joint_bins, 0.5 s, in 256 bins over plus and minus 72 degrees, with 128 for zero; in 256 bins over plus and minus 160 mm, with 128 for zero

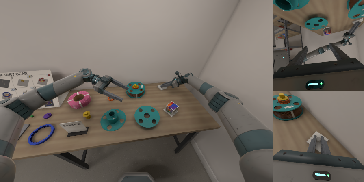R joints 69 31 -73 38 -58 53 -70, 881 -268 24, 44 63 -64, 82 -57 0, 19. L joints 69 47 -71 96 -41 64 108, 567 81 207, -24 -90 -37, 97 -26 -1, 100. Torso joints 674. Base. Head 0 41. Camera 141 0 606, 75 0 -66, 0 -100 0

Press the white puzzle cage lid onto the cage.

131 135 126 142 125 126 138 23 128 124 130 127 124 129 116 199 128 128 128 128 128 128
